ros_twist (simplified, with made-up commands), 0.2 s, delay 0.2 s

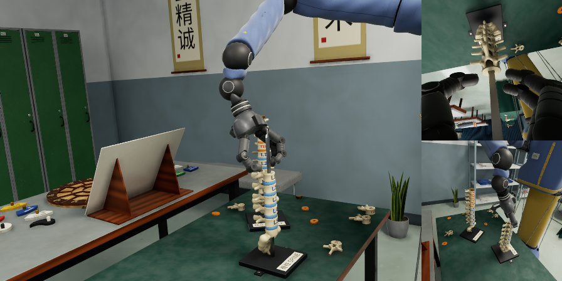R 593 156 302, -43 13 -89, -48 -87 10, 47, tips 0 -36 159, 15 35 161, -15 33 160. Base. Camera 304 1236 596, 39 -90 -18, -92 -38 -7

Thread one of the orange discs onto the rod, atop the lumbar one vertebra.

twist: {linear: {x: -0.023, y: -0.207, z: 0.025}, angular: {x: -0.08, y: -0.09, z: -0.63}}
gripper: {position: 0.048}
thumb: {thumb_x: 0.000, thumb_y: 0.000, thumb_z: 0.000}
index: {index_x: 0.000, index_y: 0.000, index_z: 0.000}
middle: {middle_x: 0.000, middle_y: 0.000, middle_z: 0.000}
cmd_vel: {linear: {x: 0.000, y: 0.000}, angular: {z: 0.00}}
